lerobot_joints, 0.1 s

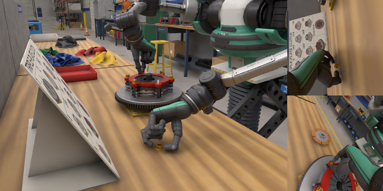R joints 109 16 -107 78 119 -112 -155, 447 -81 119, -1 1 -100, -81 -58 0, 1, tips 16 36 125, 17 58 126, 6 45 63, -10 43 55, -22 42 50. L joints 100 71 -122 111 11 -33 31, 564 319 5, 52 47 -72, -67 74 0, 15, tips 18 -25 107, 18 -68 108, 6 -44 68, -10 -41 60, -22 -40 54. Torso joints 229. Base. Camera 796 820 342, -35 -88 -32, -93 37 -1
{"right_j1.pos": 108.6, "right_j2.pos": 16.1, "right_j3.pos": -106.5, "right_j4.pos": 78.4, "right_j5.pos": 118.9, "right_j6.pos": -112.5, "right_j7.pos": -154.5, "right_grip.pos": 1, "right_thumb_x.pos": 16.0, "right_thumb_y.pos": 35.6, "right_thumb_z.pos": 124.5, "right_index_x.pos": 16.7, "right_index_y.pos": 58.2, "right_index_z.pos": 125.6, "right_middle_x.pos": 6.3, "right_middle_y.pos": 45.1, "right_middle_z.pos": 62.5, "right_ring_x.pos": -10.4, "right_ring_y.pos": 43.5, "right_ring_z.pos": 55.4, "right_little_x.pos": -22.2, "right_little_y.pos": 41.9, "right_little_z.pos": 50.5, "left_j1.pos": 100.1, "left_j2.pos": 70.7, "left_j3.pos": -121.8, "left_j4.pos": 111.2, "left_j5.pos": 10.5, "left_j6.pos": -32.9, "left_j7.pos": 30.8, "left_grip.pos": 16, "left_thumb_x.pos": 17.5, "left_thumb_y.pos": -25.4, "left_thumb_z.pos": 106.7, "left_index_x.pos": 17.7, "left_index_y.pos": -67.9, "left_index_z.pos": 107.5, "left_middle_x.pos": 6.4, "left_middle_y.pos": -43.6, "left_middle_z.pos": 68.0, "left_ring_x.pos": -9.8, "left_ring_y.pos": -41.4, "left_ring_z.pos": 59.8, "left_little_x.pos": -21.9, "left_little_y.pos": -40.4, "left_little_z.pos": 54.3, "t1.pos": 229.1, "forward.pos": 0.0, "left.pos": 0.0, "turn_left.pos": 0.0}

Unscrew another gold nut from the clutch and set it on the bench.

{"right_j1.pos": 108.6, "right_j2.pos": 16.1, "right_j3.pos": -106.5, "right_j4.pos": 78.3, "right_j5.pos": 118.9, "right_j6.pos": -112.4, "right_j7.pos": -154.5, "right_grip.pos": 0, "right_thumb_x.pos": 17.5, "right_thumb_y.pos": 49.6, "right_thumb_z.pos": 120.1, "right_index_x.pos": 18.7, "right_index_y.pos": 43.0, "right_index_z.pos": 119.5, "right_middle_x.pos": 6.3, "right_middle_y.pos": 45.1, "right_middle_z.pos": 62.5, "right_ring_x.pos": -10.6, "right_ring_y.pos": 43.7, "right_ring_z.pos": 55.3, "right_little_x.pos": -21.7, "right_little_y.pos": 41.9, "right_little_z.pos": 50.4, "left_j1.pos": 100.5, "left_j2.pos": 71.0, "left_j3.pos": -121.8, "left_j4.pos": 112.2, "left_j5.pos": 11.0, "left_j6.pos": -33.6, "left_j7.pos": 30.3, "left_grip.pos": 17, "left_thumb_x.pos": 17.0, "left_thumb_y.pos": -25.7, "left_thumb_z.pos": 106.3, "left_index_x.pos": 17.6, "left_index_y.pos": -68.4, "left_index_z.pos": 107.5, "left_middle_x.pos": 6.4, "left_middle_y.pos": -43.7, "left_middle_z.pos": 73.6, "left_ring_x.pos": -9.8, "left_ring_y.pos": -40.5, "left_ring_z.pos": 65.5, "left_little_x.pos": -20.9, "left_little_y.pos": -39.7, "left_little_z.pos": 58.3, "t1.pos": 229.1, "forward.pos": 0.1, "left.pos": 0.0, "turn_left.pos": 0.0}
